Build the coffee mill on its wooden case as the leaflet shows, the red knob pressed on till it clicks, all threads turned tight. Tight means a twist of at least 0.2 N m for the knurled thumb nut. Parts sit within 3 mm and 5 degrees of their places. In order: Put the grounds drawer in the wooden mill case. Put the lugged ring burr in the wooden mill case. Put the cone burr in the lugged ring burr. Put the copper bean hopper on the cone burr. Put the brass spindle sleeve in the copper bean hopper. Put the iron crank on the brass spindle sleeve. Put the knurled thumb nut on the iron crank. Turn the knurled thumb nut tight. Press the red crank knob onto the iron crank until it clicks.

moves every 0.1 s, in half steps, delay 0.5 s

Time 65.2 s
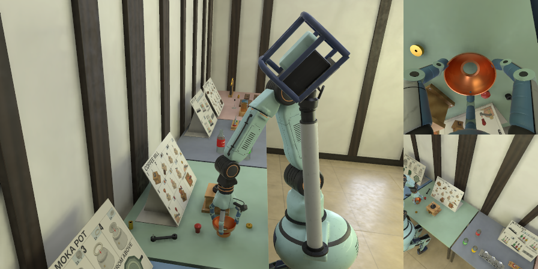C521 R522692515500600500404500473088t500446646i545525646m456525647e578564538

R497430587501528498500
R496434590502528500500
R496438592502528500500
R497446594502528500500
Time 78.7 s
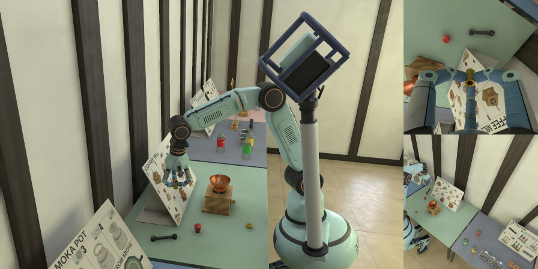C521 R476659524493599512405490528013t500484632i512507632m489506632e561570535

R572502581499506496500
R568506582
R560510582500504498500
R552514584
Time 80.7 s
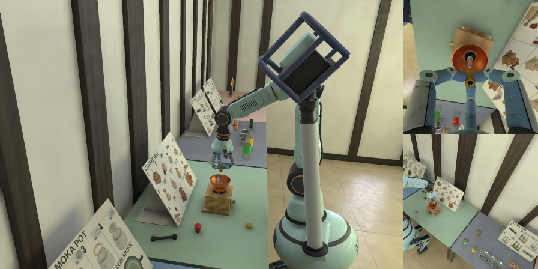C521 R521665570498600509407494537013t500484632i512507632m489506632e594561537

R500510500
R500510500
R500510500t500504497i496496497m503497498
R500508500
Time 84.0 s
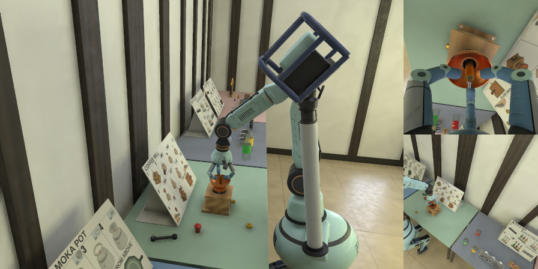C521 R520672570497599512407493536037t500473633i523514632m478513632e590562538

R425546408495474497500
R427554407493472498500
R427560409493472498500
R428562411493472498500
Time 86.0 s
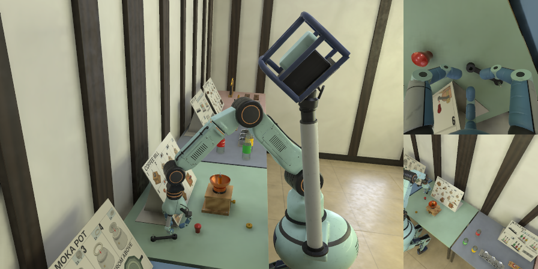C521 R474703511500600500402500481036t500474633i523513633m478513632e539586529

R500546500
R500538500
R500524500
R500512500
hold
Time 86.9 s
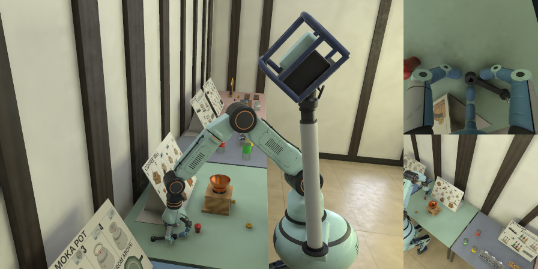C521 R474714511500600500402500479036t500474633i523513633m478513632e533591528

R500504500
R500500500
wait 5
Rt500502500i498498500m502499500
Rt500505500i496497500m504498500
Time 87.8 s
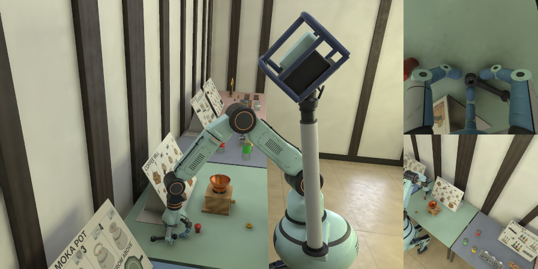C521 R474715512500600500402500479036t500474633i522513632m478513632e533591528

hold
Rt500504500i496498500m504498500
Rt500503500i496498500m504498500
Rt500503500i496498500m504498500
Rt500503500i496498500m504498500
Rt500504500i496497500m504498500
Rt500500499i498499499m501499499
Rt500504496i493496494m507496494
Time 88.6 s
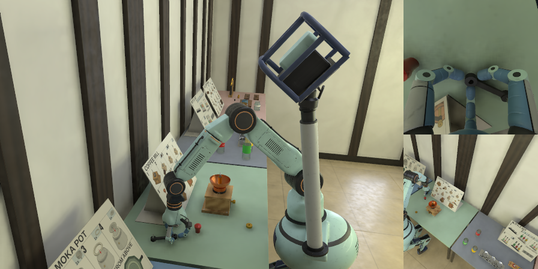C521 R474715512500600500402500479026t500479633i518510633m482510632e533591528

Rt500509493i487492490m513492490
Rt500511493i485491489m515492489
Ri486492490m514492490
hold
hold
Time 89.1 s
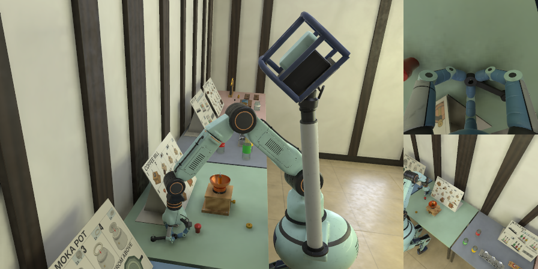C521 R474715511500600500402500479020t500482633i515509633m485509633e533591528

R500482498500502500500
R500460498500508500500
R509434496499520502500
R521414495500534500500
R539408509500546500500
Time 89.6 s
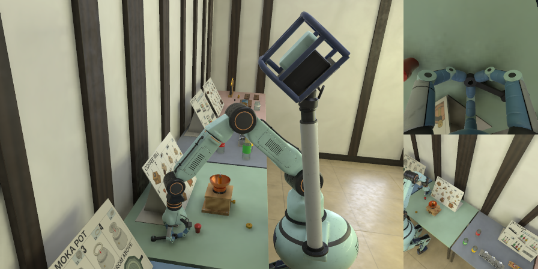C521 R474715512500600500402500479017t500483632i514508631m486508631e533591528

R556416525500554500500
R568428540500560500500
R572438550500564498500
R573444558500570498500
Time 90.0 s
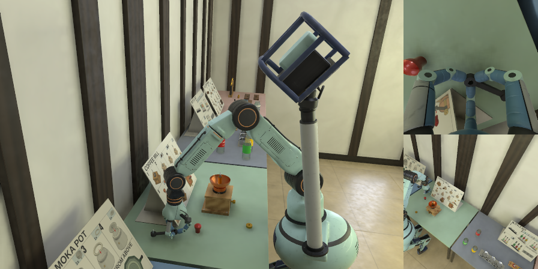C521 R474707511500600500401500487017t500483631i514508632m486508631e537587529

R572450564502572500500
R569454569502574500500
R566458574500574498500
R563462579500572498500
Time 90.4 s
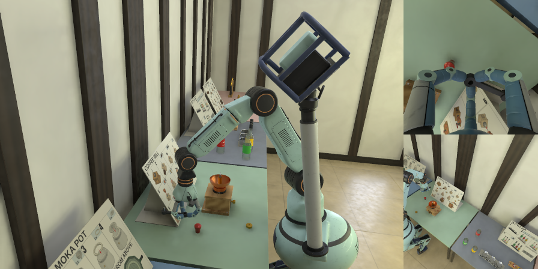C521 R488687517499600500405499532017t500483631i514508632m486508631e558572535

R559464584501570498500
R554466590502566500500
R546468593502562500500
R538474593501554498500
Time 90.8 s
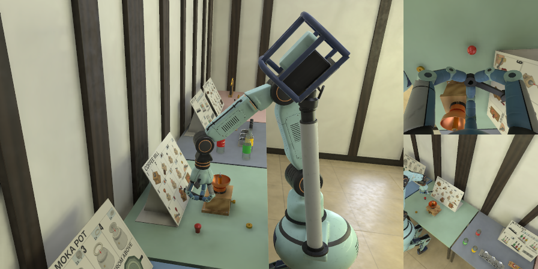C521 R503676531499600500436499576017t500483631i514508632m486508631e577564540

R527482588501546498500
R513494577502534500500
R505506559502522500500
R500514533504512499500
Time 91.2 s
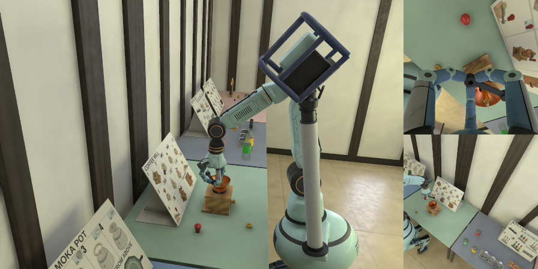C521 R514670547499600499476500597017t500483631i514508632m486508631e589562540

R499518511504506499500
R500512502
hold
hold
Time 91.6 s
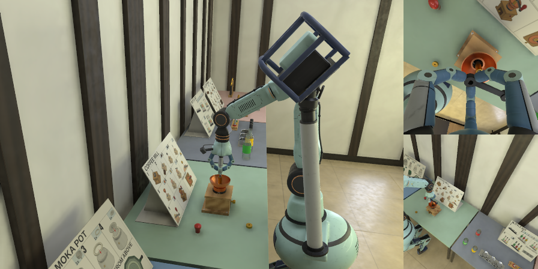C521 R521666567499600499513501599017t500483631i514508632m486508631e590561538

hold
hold
R500502500
R500506502
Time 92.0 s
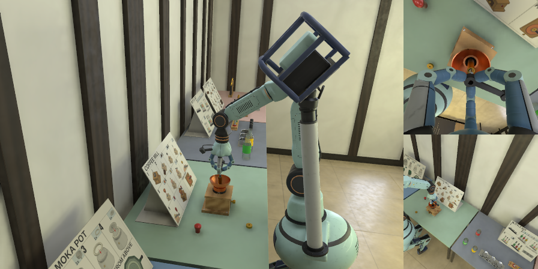C521 R521669570500600501517499598017t500483631i514508632m486508631e589562539

R501510504i487491489
R500510502
R502510501
R502510500
R500510500500502500500
R498508500
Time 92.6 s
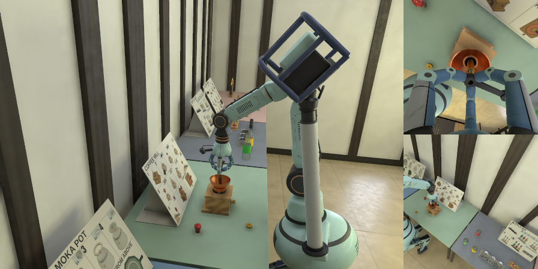C521 R521670570500600501517499599017t500483631i514508632m486508631e588562539

R500510500
R500510500
R500510500
R500512500
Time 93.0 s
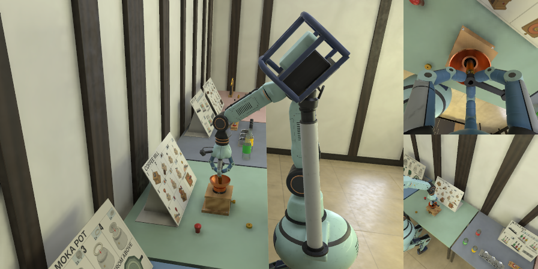C521 R521672570500600501517499598017t500483631i514508632m486508631e587562540

R498512500
R500508500
R500506500t500510495m513491490
hold
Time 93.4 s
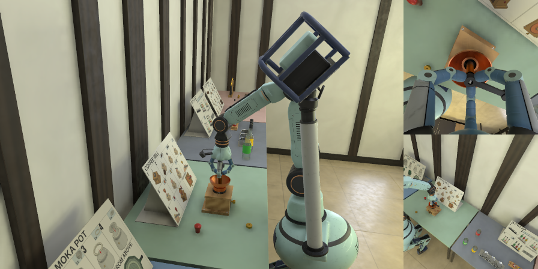C521 R521674571500600501518499598017t500483631i514508631m486508631e586562540

hold
Rt500505497i493495495m507495495
Rt500499500i499500500m501500500
Rt500498500i502501500m498501500
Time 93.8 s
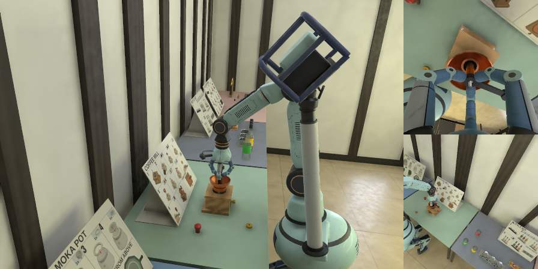C521 R521676571500600501518499598017t500483631i514508631m486508631e585563541

R500500500t500496500i504502500m497502500
Rt500493501i506504500m494504500
Ri506504501m493504501
Rt500497501m496502501
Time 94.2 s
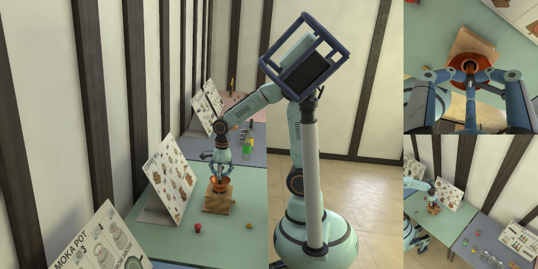C521 R521676571500600501518499598017t500482632i514507631m486508631e585563541

R500498500t500497500i504503501m496502501
R500484500
R500468498
R499454496
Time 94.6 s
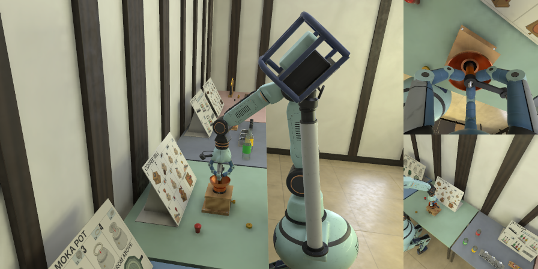C521 R521676571500600501518499598029t500476632i519511632m481511632e585563541

R498450490
R496466468
R493488442
R493508423
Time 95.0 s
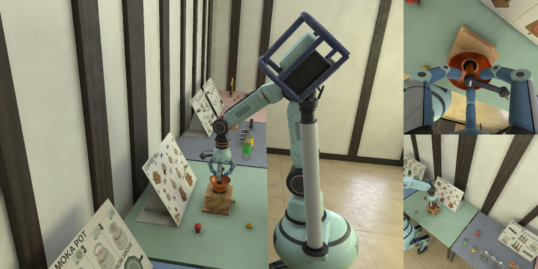C521 R521675571500600501518499598037t500473633i523513633m477513633e586562540

R491520418
R491524426
R493522442
R496516462
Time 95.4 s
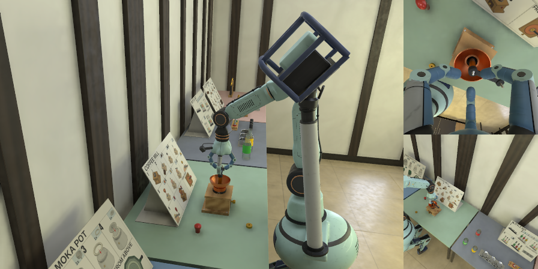C521 R521666567500600501518499598039t500472632i524514633m476514633e591561538

R498508476
R499504488
hold
hold
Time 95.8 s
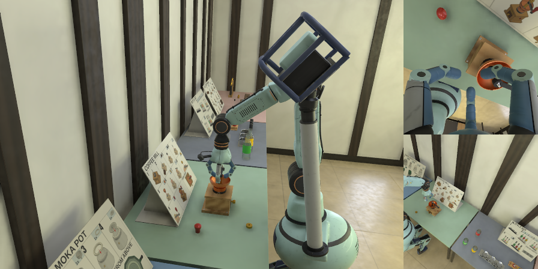C521 R519669551500600501518499598039t500472632i524514633m476514633e592561539

hold
B496499500
B485495500
B471489500
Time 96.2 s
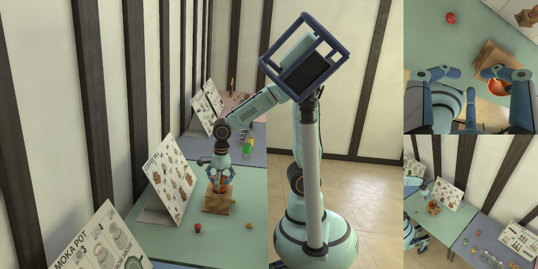C521 R518671545500600501518499598039t500472632i524514633m476514633e591562540

B458484501
B450481501
B449481501
B453483500
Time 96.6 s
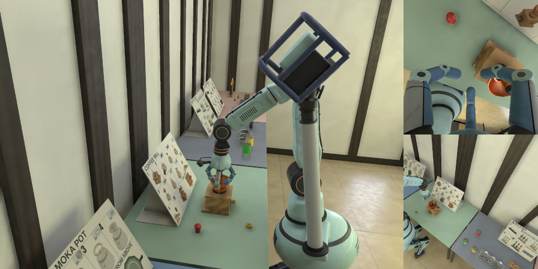C521 R519672545500600501518499598039t500472632i524514633m476514633e592562540

B463487500
B478492500
hold
hold
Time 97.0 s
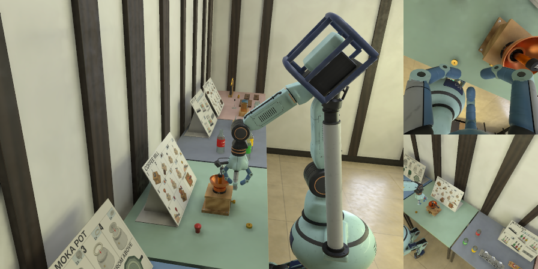C521 R539671544500600501518499598039t500472632i524514633m476514633e609562539

hold
hold
hold
hold
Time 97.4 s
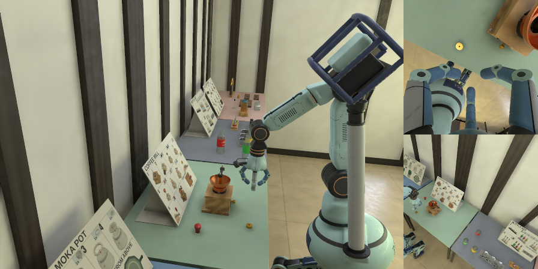C521 R555671543499600501518499598039t500472632i524514633m476514633e627561539

hold
R499508496500490500500
R500516492500476500500
R499524488500458500500
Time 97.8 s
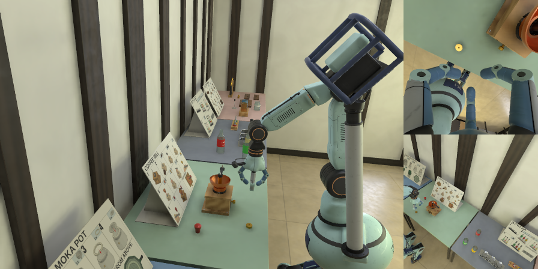C521 R553671543500600501518499598039t500472632i524514633m476514633e626562539

R498530486500442500500
R498532486500432500500
R498530486500426500500
R498528486498426500500
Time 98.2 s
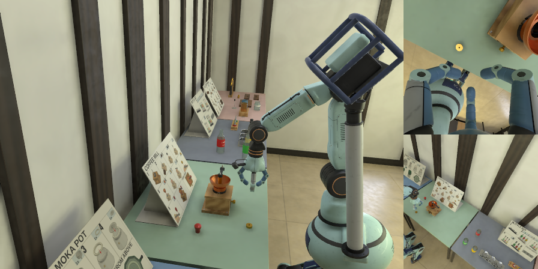C521 R553673543500600501512499599039t500472632i524514633m476514633e626562539

R499528488498426500500
R499526488500426500500
R499526488500424500500
R498526490500426500500
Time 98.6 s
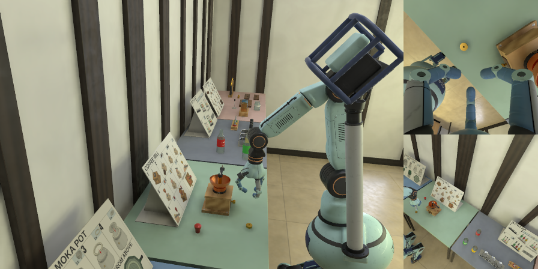C521 R553680540500600501461499592039t500472632i524514633m476514633e621562539

R498526490500426500500
R499524490500424500500
R499524490500424500500
R499526490500426500500
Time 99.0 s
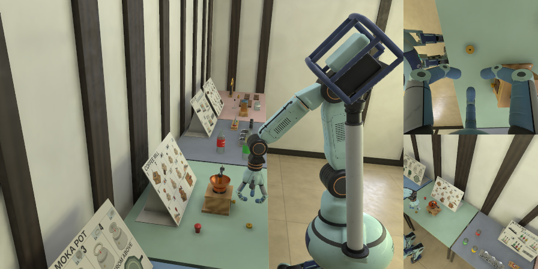C521 R553686537500600500418500557039t500472632i524514633m476514633e616563539

R497528488500426500500
R499528490500424498500
R499528490500424500500
R499530490500428500500
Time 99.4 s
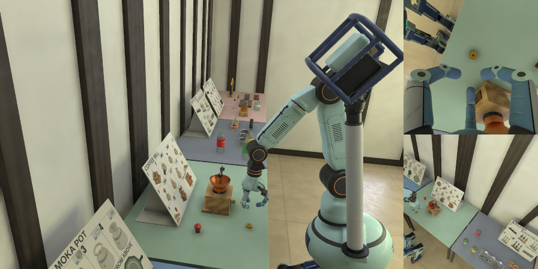C521 R552691535500600500400500504039t500472632i524514633m476514633e611565539

R498532492500434500500
R499530494500446500500
R499526496500458500500
R501522498500474500500
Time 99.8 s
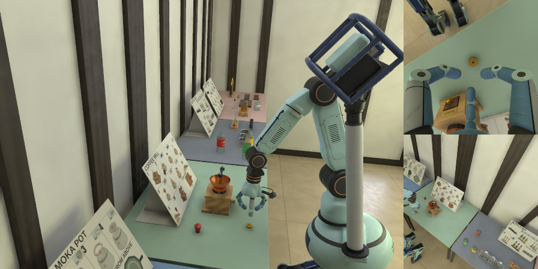C521 R552696533500600500410500456039t500472632i524514633m476514633e607566539

R502520500500486500500
hold
hold
R500500500
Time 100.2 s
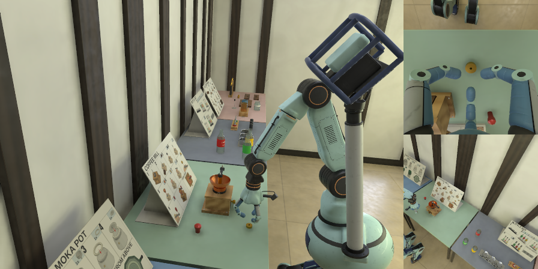C521 R552704531500600500442500419039t500472632i524514633m476514633e599569538

hold
hold
hold
R499512502
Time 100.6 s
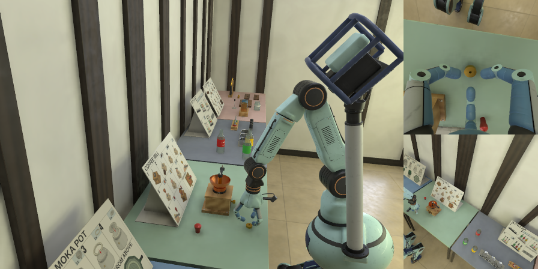C521 R552706531500600500447500415039t500472632i524514633m476514633e597570538

R499524502498500500500
R500532500
R500534500
R500528500
R500516500
R500508500
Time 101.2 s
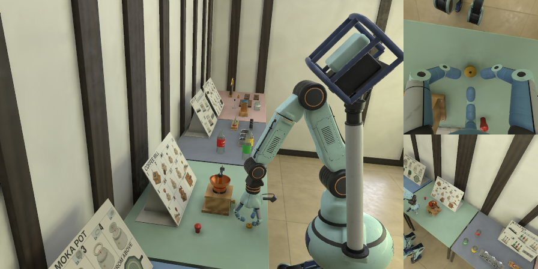C521 R552708531500600500447500415039t500472632i524514633m476514633e595571538

hold
hold
Rt500506500i496497500m504498500
hold
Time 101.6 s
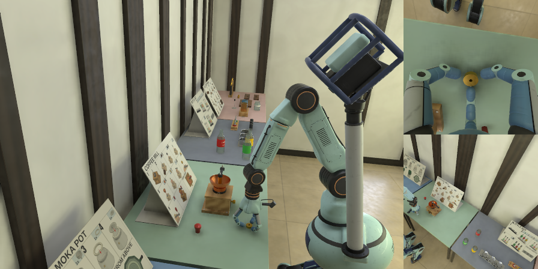C521 R552714531500600500447500415039t500472632i524514633m476514633e589574538

Rt500505500i496497500m504498500
Rt500503500i496498500m504498500
Ri496498500m504498500
Rt500497500i496498500m504498500
R500500500i498499500m501499500
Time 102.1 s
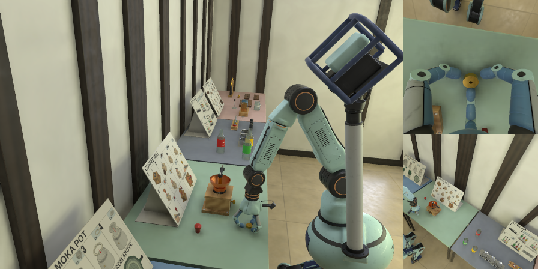C521 R552715531500600499447500415034t500476632i522513632m478513632e589574538

Rt500502499i497498498m503498498
Rt500507497i493496495m507496495
Rt500509496i490494493m510494493
Ri490495494
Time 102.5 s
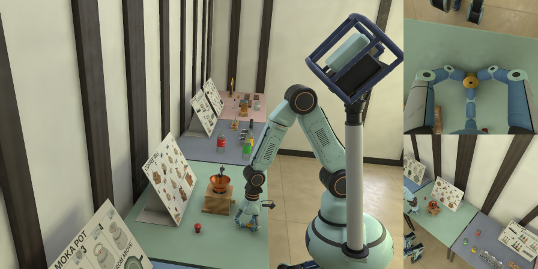C521 R552715531500600500447500415025t500479632i518510633m482510632e589574538

Rm509495495
hold
Rm509496495
hold
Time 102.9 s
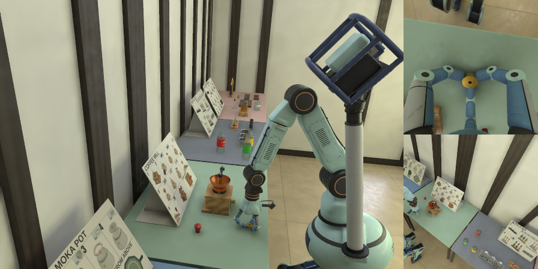C521 R552715531500600500447500415022t500480632i516509632m484509631e589574538

hold
R500480500500496500500
R500458500500490500500
R495428505500474500500
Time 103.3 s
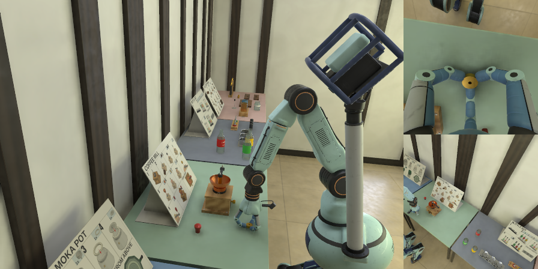C521 R552715531500600500447500415022t500480631i516509631m484509631e589574538

R489408513500456500500
R480402526500444500500
R470406537500436500500
R464418546500432500500
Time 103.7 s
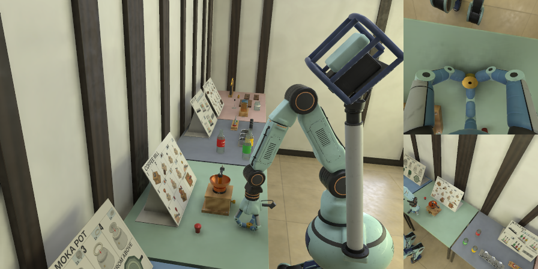C521 R552712531500600500449500414022t500480631i516509631m484509631e593572538

R459428552500430500500
R455436557500428500500
R451444560502428500500
R447448567502430500500
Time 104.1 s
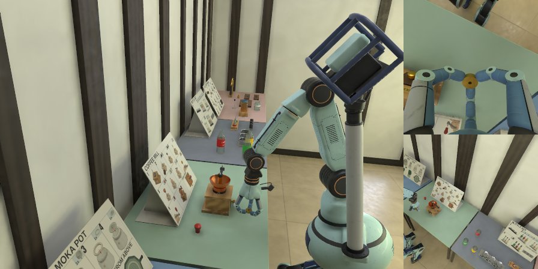C521 R549695534500600500475500403022t500480631i516509631m484509631e606566539

R445452570500432500500
R444458572500436502500
R446468572500444502500
R452484562500456502500
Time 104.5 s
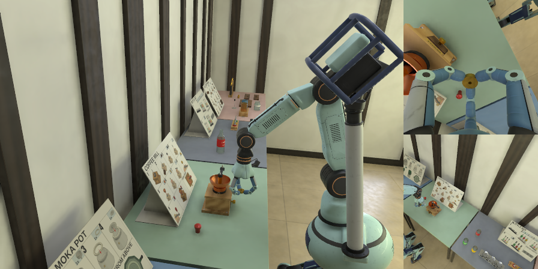C521 R541679545500600499527499404022t500480631i516509631m484509631e611565540

R462500547502470501500
R480512526502484500500
R494518508500492500500
R500512500
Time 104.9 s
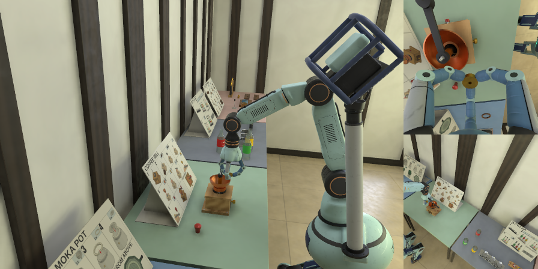C521 R529668560500600499570499429022t500480631i516509631m484509631e605567543

hold
R500500500
hold
hold
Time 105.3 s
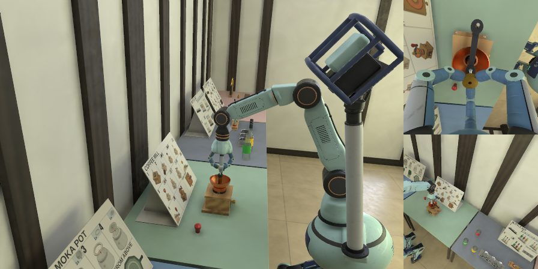C521 R521667571500600499586499448022t500480631i516509631m484509631e597571547

hold
R500502498
R501506498t500506496i492496495m510496494
R503508497
R501510498
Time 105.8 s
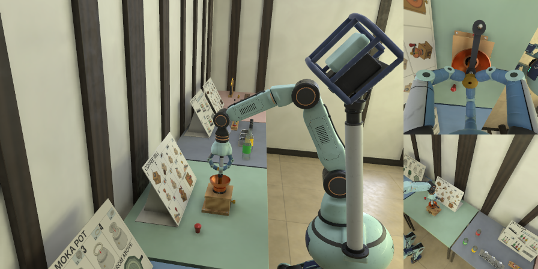C521 R521669571500600499586500449022t500480631i516509631m484509631e597571547

R502510500
R500510500
R500510500
R500510500
R500506500
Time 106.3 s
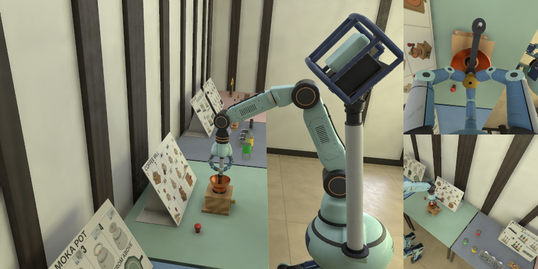C521 R521670570500600499586500449021t500481631i516509631m484509631e597571547

hold
hold
R500502500500544500500t500510494i485493490m515492490
R500502500502588500500t500515491i479489484m521489484
